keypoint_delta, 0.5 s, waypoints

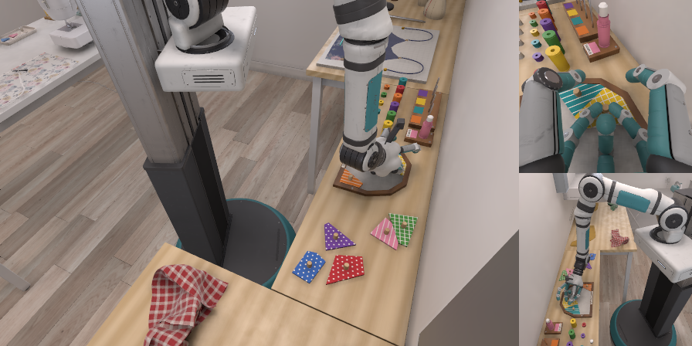R 342 684 663, 60 61 51, -2 65 -76, 46, tips 0 -59 146, 57 -18 147, 8 10 147, 13 -17 93, -11 -4 147. Base. Camera 714, -6 73 68, 100 8 0

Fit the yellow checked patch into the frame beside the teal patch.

R500500500501497503501503497t500500500i499500500m504505500r500500500l494498500 B500500500
